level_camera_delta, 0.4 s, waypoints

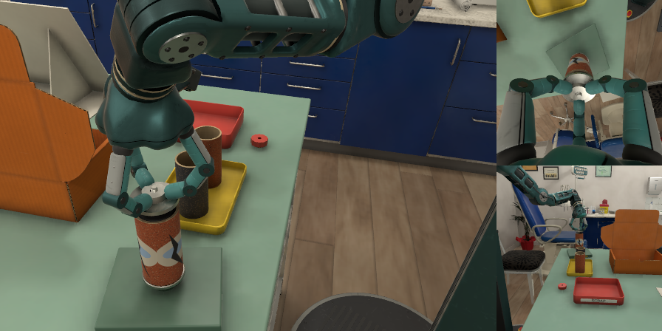R -99 305 372, 0 100 0, 59 0 -81, 23, tips 0 -20 135, 17 10 135, -16 9 135. Base. Camera 1320, 2 56 83, 100 -4 0

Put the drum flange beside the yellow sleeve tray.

R507465514499500502485t500504498i493496496m507496496 B500500500
